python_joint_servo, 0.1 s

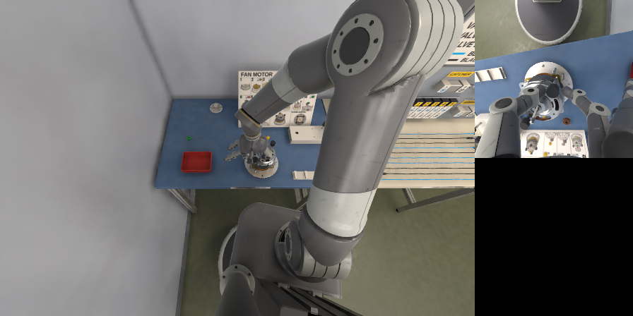R joints -8 26 26 130 -42 41 -40, 401 176 138, -1 -13 -99, 1 99 -13, 29, tips 0 -27 176, 30 125 156, 0 25 178, -30 124 157. Torso joints 873. Base. Camera 3 171 873, 46 10 -88, 21 -98 0
arm.servo_j([-0.137, 0.456, 0.462, 2.266, -0.733, 0.712, -0.707])
arm.gripper.move(0.029)
arm.move_thumb(0.000, -0.027, 0.176)
arm.move_index(0.030, 0.125, 0.156)
arm.move_middle(0.000, 0.025, 0.178)
arm.move_ring(-0.030, 0.124, 0.157)
torso.move(0.873)
base.move(0.000, 0.000, 0.000)

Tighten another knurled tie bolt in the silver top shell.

arm.servo_j([-0.100, 0.434, 0.518, 2.326, -0.866, 0.642, -1.020])
arm.gripper.move(0.028)
arm.move_thumb(0.000, -0.028, 0.176)
arm.move_index(0.030, 0.125, 0.157)
arm.move_ring(-0.030, 0.125, 0.157)
